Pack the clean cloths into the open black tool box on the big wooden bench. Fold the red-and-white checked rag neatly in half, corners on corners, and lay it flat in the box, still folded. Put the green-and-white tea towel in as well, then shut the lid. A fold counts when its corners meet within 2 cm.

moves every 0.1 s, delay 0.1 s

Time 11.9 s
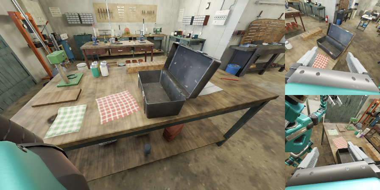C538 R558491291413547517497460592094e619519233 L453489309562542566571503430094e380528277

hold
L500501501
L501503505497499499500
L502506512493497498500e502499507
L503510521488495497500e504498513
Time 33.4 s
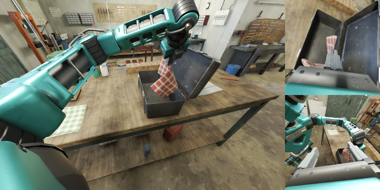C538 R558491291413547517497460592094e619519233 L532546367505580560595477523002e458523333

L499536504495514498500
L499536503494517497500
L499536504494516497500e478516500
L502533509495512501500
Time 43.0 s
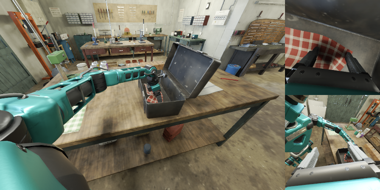C538 R558491291413547517497460592094e619519233 L527608380530595507524500403088e452548331

L500502502
L499502502
L499501501500500500500
hold
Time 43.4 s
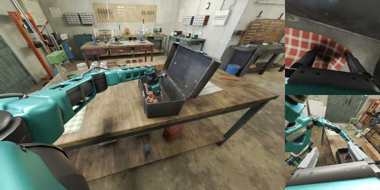C538 R558491291413547517497460592094e619519233 L527608381530595507524500403094e453548331

hold
L500490500
L500479501
L499469501
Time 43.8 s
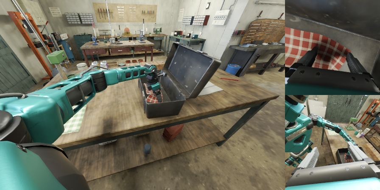C538 R558491291413547517497461592094e619519233 L527605380530595507524500403094e452548331

L496464500499500502487
L489462499498501508500
L484464499497503513484
L484471499497503513500
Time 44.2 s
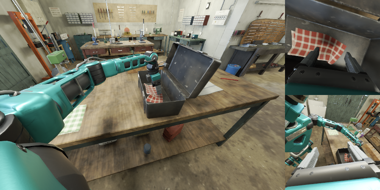C538 R558491291413547517497460592094e619519233 L522588380519598504522500402075e453538333

L488480499498502510500
L493490499499500506500
hold
hold
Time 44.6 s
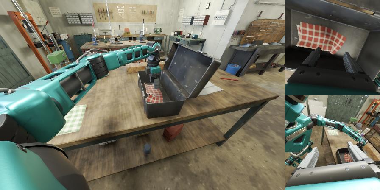C538 R558491291413547517497460592094e619519233 L519582380510599502521500402075e456534333

hold
hold
L497510501500506501493
L494520502500511502484
L493527503500514502500
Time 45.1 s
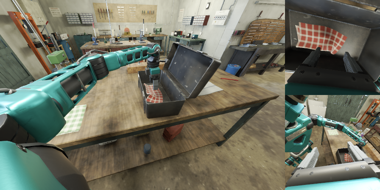C538 R558491291413547517497460592094e619519233 L517587380508600501513500401071e456535333

L493529504500516502487
L494530502500511502500
L497528501500505501500
L499523500
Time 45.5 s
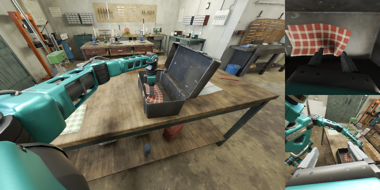C538 R558491291413547517497460592094e619519233 L515599381506600500496500400058e457541333

L500519500
L500514500
L500512500
L500510500
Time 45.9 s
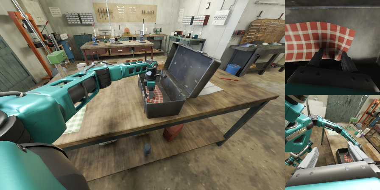C538 R558491291413547517497460592094e619519233 L515606381506600500496500400058e458543332

L500509500
L500506500
hold
hold
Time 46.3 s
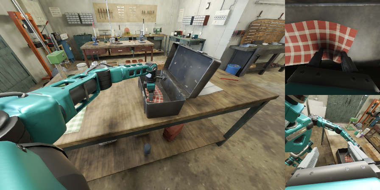C538 R558491291413547517497460592094e619519233 L515609381506600500496500400058e458545332

hold
L499502500500500501500
L499503500
hold
L499504500499500500506
L500504499499499500500
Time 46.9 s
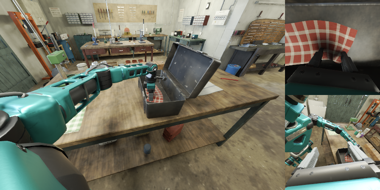C538 R558491291413547517497460592094e619519233 L515609382505600500496500400058e458545332

L500503497500498501512
L500503496500497501500
L500503496500497500506
L501503496500497500500
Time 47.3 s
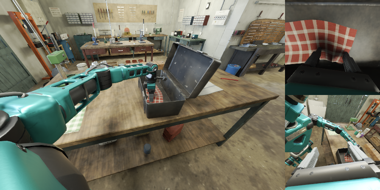C538 R558491291413547517497460592094e619519233 L515609381505600500499500400070e458545332

L501504496500497500506
L502505496500498500500
L501505496500498500507
L502505496500497500500
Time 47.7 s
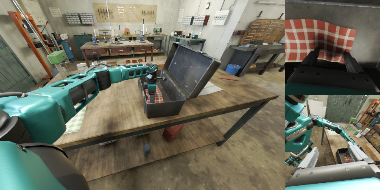C538 R558491291413547517497460592094e619519233 L515609379505600500503500400086e457545332

L502505496500497500506
L502506496500497500500
L501506496
L501505497500499499500
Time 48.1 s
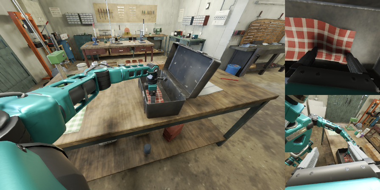C538 R558491291413547517497460592094e619519233 L516609378504600500507500400094e457545332

hold
hold
L501505496
L501505490
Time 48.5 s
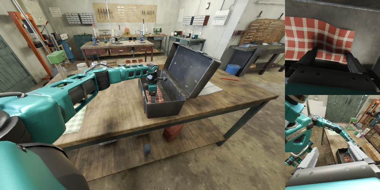C538 R558491291413547517497460592094e619519233 L516609377505600500508500400094e456545332

L500505486
L500505484
L501505483
L500505483
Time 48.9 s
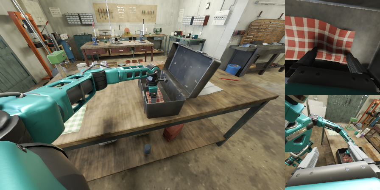C538 R558491291413547517497460592094e619519233 L517609372505600500508500400094e453546332

L500505483
L500505484
L500505484
L500505485
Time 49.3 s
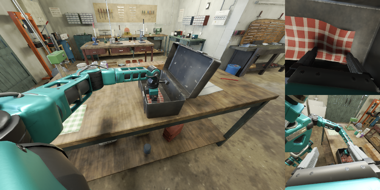C538 R558491291413547517497460592094e619519233 L517609366505600500508500400094e449546332

L500505489
L500505494
hold
hold
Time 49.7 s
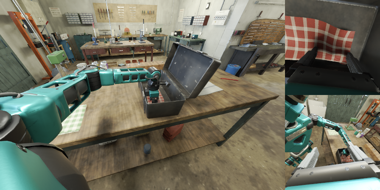C538 R558491291413547517497460592094e619519233 L517609361505600500508500400094e447546332

L501494500
L502485499
L503475500501500500500
L503469502501499500500
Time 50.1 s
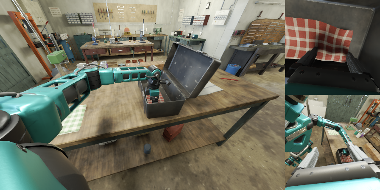C538 R558491291413547517497461592094e619519233 L517605361505600500508499400094e447544332

L504470507501497498500
L504475512501495497492
L504480517502491495500
L505484521503488492489
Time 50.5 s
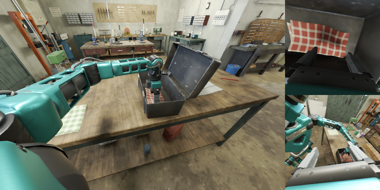C538 R558491291413547517497460592094e619519233 L519594364507600502512501401091e448540333

L504488524503486491500
L505489526503486491494
L505490527504486491500
L505490526504486491495
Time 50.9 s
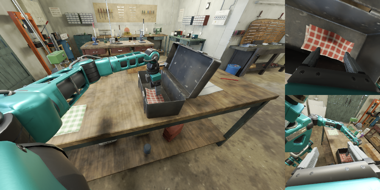C538 R558491291413547517497460592094e619519233 L521588374519598509532502405074e447539333

L504490526504487491500
L504490526504487491496
L504491523503488492500
L503492518502491494500
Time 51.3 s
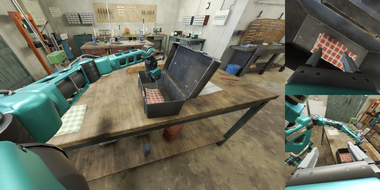C538 R558491291413547517497460592094e619519233 L523583386529594519551502414065e447538333

L502495510502495497500
hold
L500500500500500500500
hold
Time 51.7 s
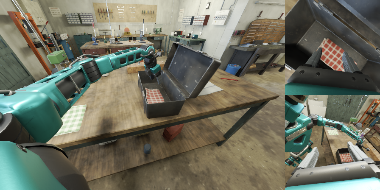C538 R558491291413547517497460592094e619519233 L524581391532591524559501419065e448538333

hold
L505507506502498498491
L511514514504495495474
L515522523506492493500
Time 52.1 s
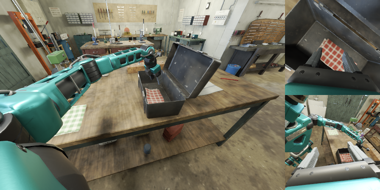C538 R558491291413547517497460592094e619519233 L524582392533591526560501420063e448539333

L517527528507490491481
L514529524506493493500
L507527517503496496500
L502524512502498498500
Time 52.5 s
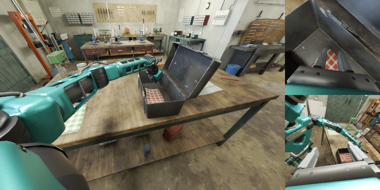C538 R558491291413547517497461592094e619519233 L531594403539584538569500428035e457546332

L500519508
L500511504
hold
hold
